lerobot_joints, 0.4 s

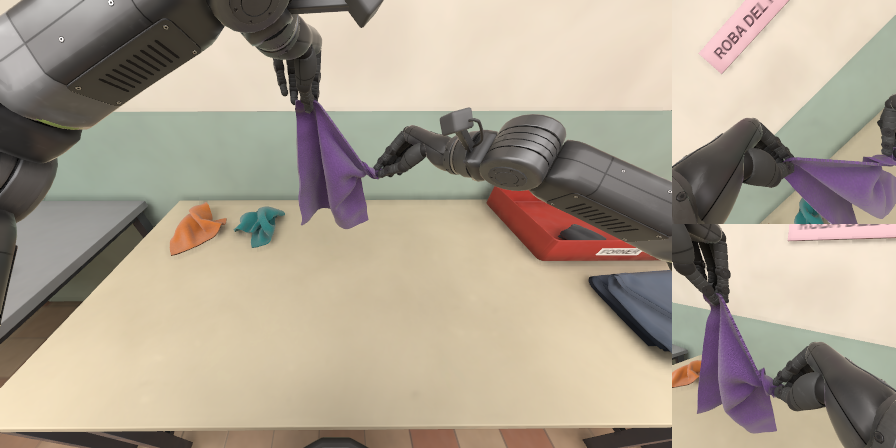R joints 99 54 -74 114 62 -45 72, 549 -97 335, 30 60 -74, 90 7 43, 0, tips 14 39 125, 23 51 126, 2 50 126, -13 47 122, -28 49 109. L joints 121 24 -73 92 60 -87 54, 559 44 456, 43 1 -90, -89 18 -42, 0, tips 15 -40 125, 21 -52 126, 4 -49 125, -13 -47 121, -28 -49 109. Torso joints 241. Base. Head 0 34. Camera 126 -1 539, 77 0 -64, 0 -100 0
{"right_j1.pos": 99.3, "right_j2.pos": 54.0, "right_j3.pos": -74.2, "right_j4.pos": 113.5, "right_j5.pos": 62.0, "right_j6.pos": -44.8, "right_j7.pos": 72.2, "right_grip.pos": 0, "right_thumb_x.pos": 13.8, "right_thumb_y.pos": 39.5, "right_thumb_z.pos": 124.7, "right_index_x.pos": 23.0, "right_index_y.pos": 51.0, "right_index_z.pos": 125.9, "right_middle_x.pos": 1.6, "right_middle_y.pos": 49.5, "right_middle_z.pos": 125.8, "right_ring_x.pos": -12.7, "right_ring_y.pos": 46.9, "right_ring_z.pos": 121.6, "right_little_x.pos": -27.5, "right_little_y.pos": 49.0, "right_little_z.pos": 109.3, "left_j1.pos": 120.6, "left_j2.pos": 23.9, "left_j3.pos": -72.6, "left_j4.pos": 92.4, "left_j5.pos": 59.9, "left_j6.pos": -86.7, "left_j7.pos": 54.1, "left_grip.pos": 0, "left_thumb_x.pos": 15.0, "left_thumb_y.pos": -39.5, "left_thumb_z.pos": 124.6, "left_index_x.pos": 21.1, "left_index_y.pos": -51.5, "left_index_z.pos": 126.0, "left_middle_x.pos": 3.6, "left_middle_y.pos": -49.3, "left_middle_z.pos": 124.9, "left_ring_x.pos": -12.5, "left_ring_y.pos": -46.8, "left_ring_z.pos": 121.2, "left_little_x.pos": -28.0, "left_little_y.pos": -48.7, "left_little_z.pos": 109.3, "t1.pos": 240.8, "forward.pos": 0.0, "left.pos": 0.0, "turn_left.pos": 0.0, "pan.pos": -0.1, "tilt.pos": 34.4}

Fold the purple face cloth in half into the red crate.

{"right_j1.pos": 99.2, "right_j2.pos": 53.9, "right_j3.pos": -74.3, "right_j4.pos": 113.4, "right_j5.pos": 62.1, "right_j6.pos": -44.9, "right_j7.pos": 72.0, "right_grip.pos": 0, "right_thumb_x.pos": 17.3, "right_thumb_y.pos": 57.0, "right_thumb_z.pos": 116.7, "right_index_x.pos": 20.0, "right_index_y.pos": 44.0, "right_index_z.pos": 121.9, "right_middle_x.pos": 4.1, "right_middle_y.pos": 51.0, "right_middle_z.pos": 123.8, "right_ring_x.pos": -12.7, "right_ring_y.pos": 54.4, "right_ring_z.pos": 122.6, "right_little_x.pos": -29.5, "right_little_y.pos": 57.5, "right_little_z.pos": 110.8, "left_j1.pos": 120.6, "left_j2.pos": 24.0, "left_j3.pos": -72.5, "left_j4.pos": 92.4, "left_j5.pos": 60.0, "left_j6.pos": -86.6, "left_j7.pos": 54.0, "left_grip.pos": 0, "left_thumb_x.pos": 19.9, "left_thumb_y.pos": -74.2, "left_thumb_z.pos": 106.4, "left_index_x.pos": 19.0, "left_index_y.pos": -29.9, "left_index_z.pos": 115.7, "left_middle_x.pos": 4.8, "left_middle_y.pos": -40.2, "left_middle_z.pos": 119.8, "left_ring_x.pos": -12.5, "left_ring_y.pos": -47.6, "left_ring_z.pos": 121.1, "left_little_x.pos": -28.0, "left_little_y.pos": -48.6, "left_little_z.pos": 109.3, "t1.pos": 240.8, "forward.pos": 0.0, "left.pos": 0.0, "turn_left.pos": 0.0, "pan.pos": -0.1, "tilt.pos": 34.4}
